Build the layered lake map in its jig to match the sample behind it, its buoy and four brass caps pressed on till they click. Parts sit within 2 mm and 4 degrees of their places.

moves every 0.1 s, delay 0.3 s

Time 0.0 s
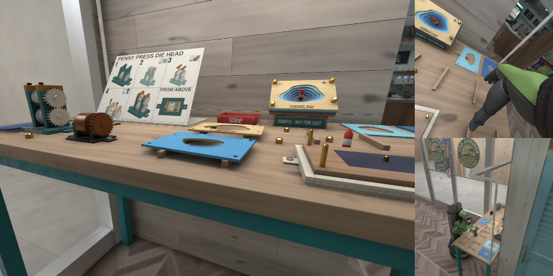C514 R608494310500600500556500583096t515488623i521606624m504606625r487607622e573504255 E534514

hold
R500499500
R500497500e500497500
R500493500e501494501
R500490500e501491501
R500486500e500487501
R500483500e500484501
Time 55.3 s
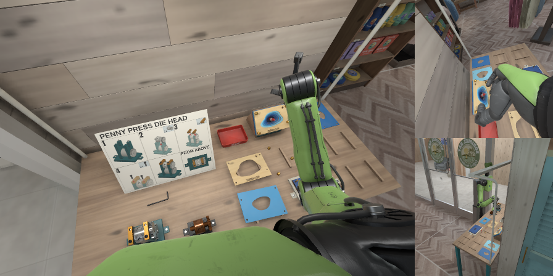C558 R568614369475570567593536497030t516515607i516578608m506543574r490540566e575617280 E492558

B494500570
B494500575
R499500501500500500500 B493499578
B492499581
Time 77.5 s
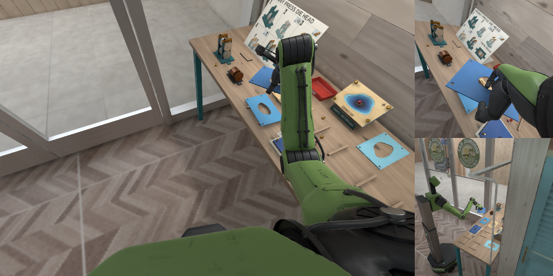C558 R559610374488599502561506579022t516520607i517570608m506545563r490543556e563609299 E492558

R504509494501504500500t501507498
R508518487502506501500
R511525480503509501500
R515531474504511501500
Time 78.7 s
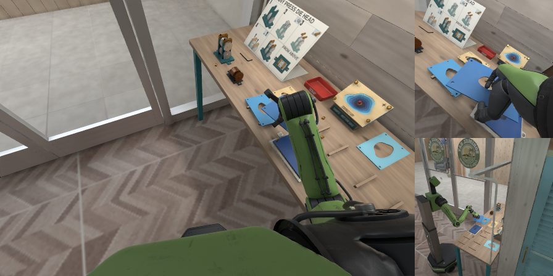C558 R572635353489599513581501558022t517520608i518570608m506545563r490543556e579620268 E492558

R517521472501507499500
R512514481500505500500
R507509488500503500500
R503504495500502500500
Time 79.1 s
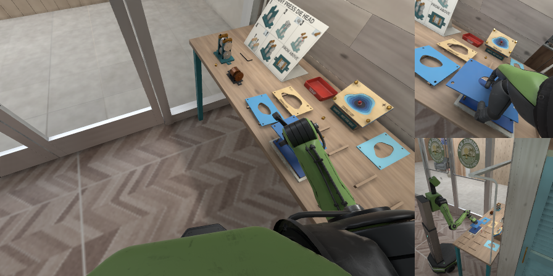C558 R581647338492598515589500545022t517520608i518570608m506545563r490543556e589618252 E492558

hold
R500499500
hold
R500500499
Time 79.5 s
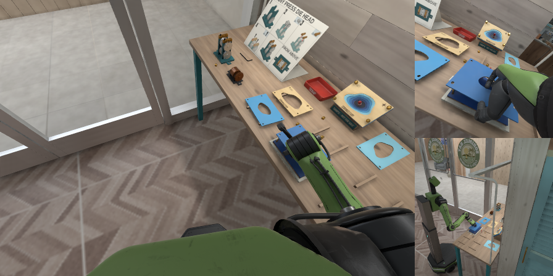C558 R584652333493598517591500540022t517520608i518570608m506545563r490543556e593616246 E492558

R501503499500499500500
R501507498
R502508497500498500500
R502508497
hold
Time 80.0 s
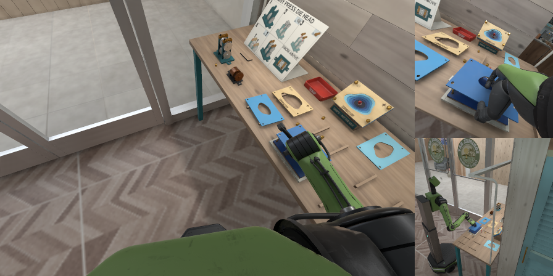C558 R584652332493598517591500541022t517520608i518570608m506545563r490543556e593616245 E492558

hold
hold
hold
R499501500
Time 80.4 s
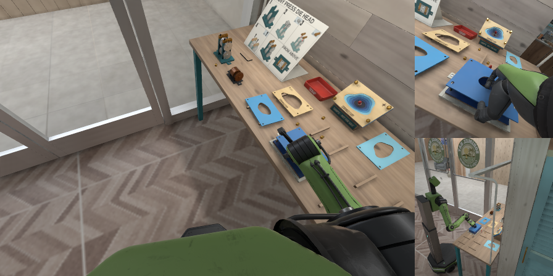C558 R585655331492598516591500542022t517520608i518570608m506545563r490543556e593615243 E492558

R498502500499499500500
R499503500
R500503501500500500500
R500503500
hold
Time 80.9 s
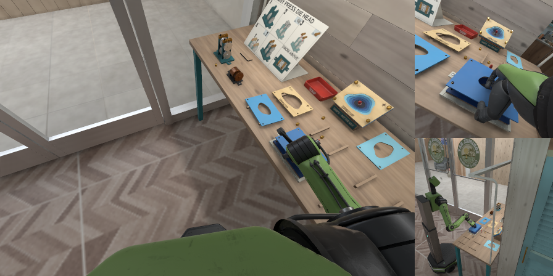C558 R585656331492598515590501543022t517520608i518570608m506545563r490543556e593616243 E492558

R500502499500500500500
R500503500
hold
hold
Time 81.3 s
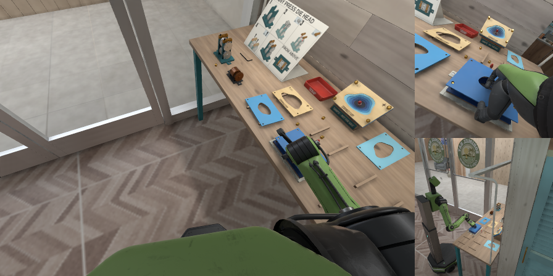C558 R585657332491598516590501543022t517520608i518570608m506545563r490543556e593616243 E492558

hold
R499500500500500500500
R499501500
R500504500499500500500
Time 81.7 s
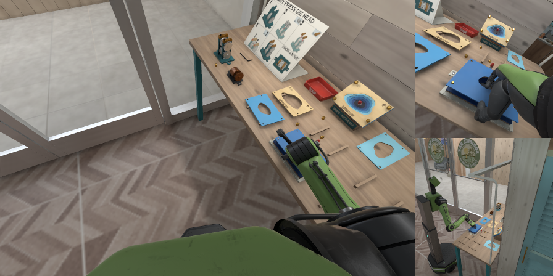C558 R585658331491598515590502543022t517520608i518570608m506545563r490543556e592616243 E492558

R500506500498500500500
R500507500498501500500
R500508500498501500500
R500507500498500500500
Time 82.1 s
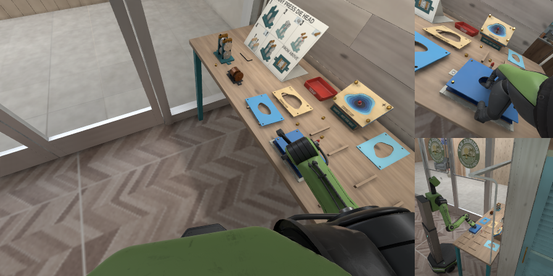C558 R585659331491599514590502543022t518520608i517570608m506545563r490543556e592616243 E492558

R500505500498500500500t499506498i500493498
Rt500502499i500498499
Rt500499500i500501500
Rt500497500i500502500
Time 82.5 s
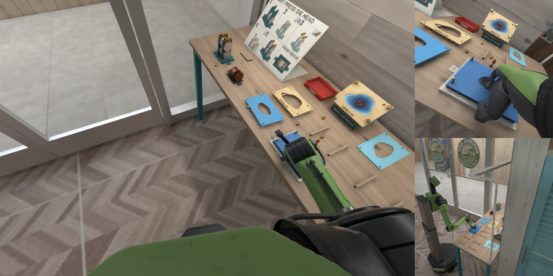C558 R585662331490599511590504543022t517520608i517570608m506545563r490543556e590618244 E492558

Rt499496500i500504500
Rt499496500i499506500m500499502r500499502
Rt499499500m500499506r500499505
Rt500500499m500498507r500499505
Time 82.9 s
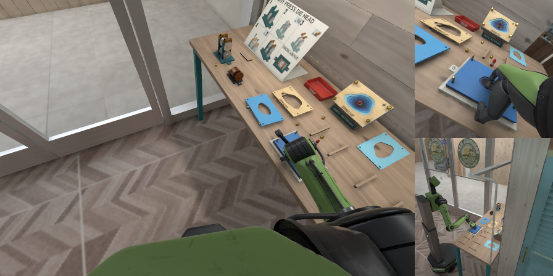C558 R585663331490599511591505542025t517518608i517572608m506545563r490543556e590618244 E492558

Rm500500506r500499505
Rm500500504r500498504
hold
hold
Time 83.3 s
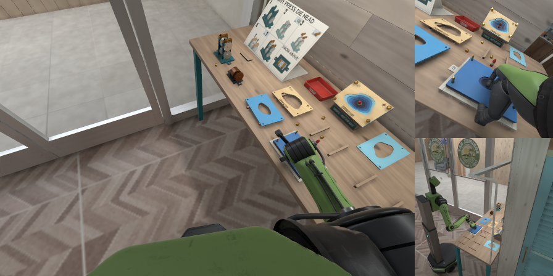C558 R585663331490599511591505542028t516516607i516577608m506543569r490542561e590618244 E492558

R499497500
R499492500500500499500
R500484501501500498500m500500501
R500478500501501497500m500500502r500500501
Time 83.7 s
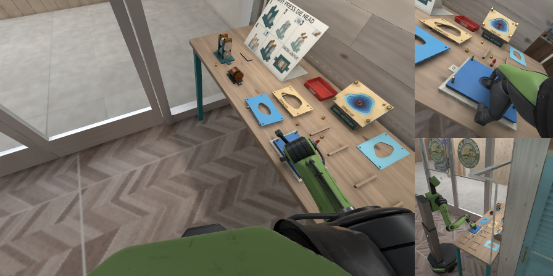C558 R585663331490599511591505542028t516517607i516577608m506543572r490540564e590618244 E492558

R499477500
R499481500500501498500r500500501
R500489500r500500501
R500496500
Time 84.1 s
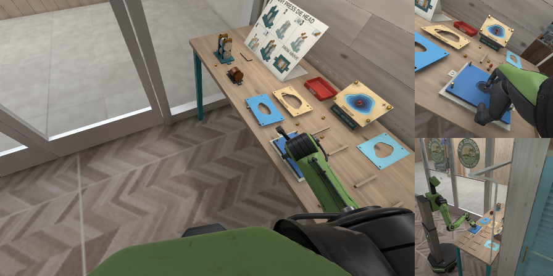C558 R585655331493599512591501542028t516517607i516577608m506543573r490540565e591617245 E492558

hold
hold
R494499500502499501500t500502500i500498500
R487498501504498503500
R475495501507497507500
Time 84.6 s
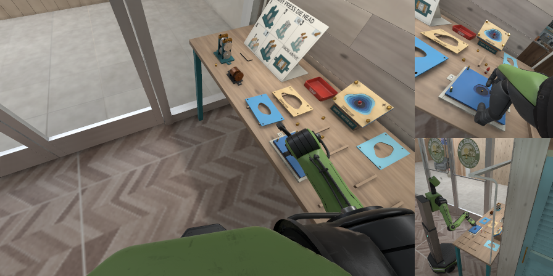C558 R585651331495599512591500541028t516517607i516577608m506543574r490540566e592616247 E492558

R465493501510496510500t500503499i500497499
R460491500512495512500t500501500i500499500
R460489500512495512500
R461489499512495512500
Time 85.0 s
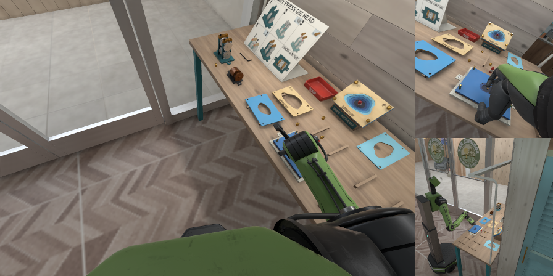C558 R577650332487597519590503544026t516518607i516575608m506543574r490540566e590617245 E492558

R462488499511496513500i500501500
R463488498511496513500
R464486498511496513500
R464486497511495513500
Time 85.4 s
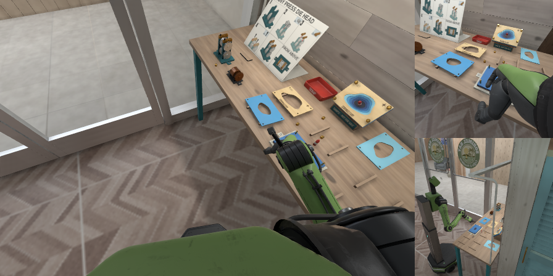C558 R560645333469589534585510552024t516519607i516574608m506543574r490540566e585621239 E492558

R465485496512495513500
R466485496512496513500
R468485495511497513500
R476488496508498509500
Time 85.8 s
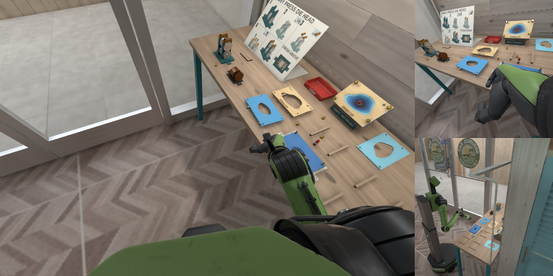C558 R546639332453577543580516558024t516519607i516575607m506543574r490540566e577624233 E492558

R485492497505499506500
R492496498
R497499499
hold
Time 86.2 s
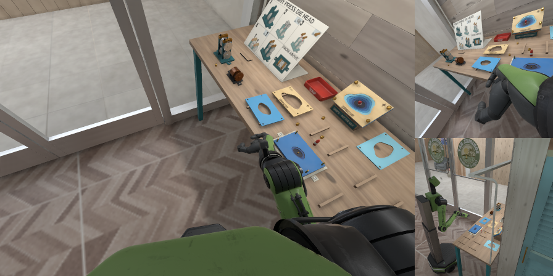C558 R533632331439560552574520564024t516519607i516575607m506543574r490540566e567627225 E492558

hold
B502500504
B508500517
B517501535
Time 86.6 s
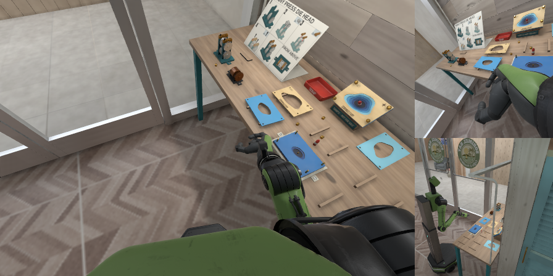C558 R531631331438558552574520565024t516519607i516575607m506543574r490540566e564627224 E492558

R498501503 B525501552
B531502563
B533502567
B531502564
